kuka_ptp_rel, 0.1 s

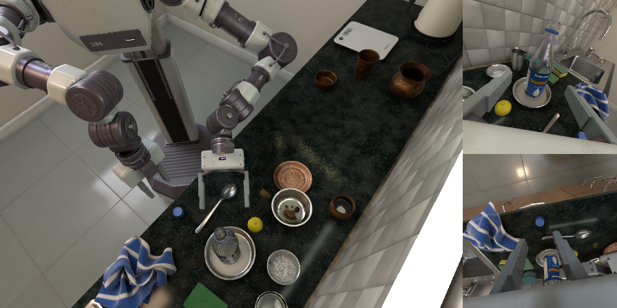R joints 106 -11 -112 70 -64 14 -55, 562 117 146, 16 11 -98, -74 67 -5, 48. L joints 25 57 -50 115 17 -42 -124, 627 290 142, 96 -6 -26, -6 -100 1, 104. Torso joints 748. Camera 862 339 791, -50 -2 -86, 8 99 -8

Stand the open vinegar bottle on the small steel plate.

R: PTP_REL {A1 -0.01, A2 -0.01, A3 -0.02, A4 -0.05, A5 0.01, A6 0.02, A7 -0.03}
L: PTP_REL {A1 -0.31, A2 0.28, A3 0.06, A4 0.50, A5 0.29, A6 -0.17, A7 -0.13}
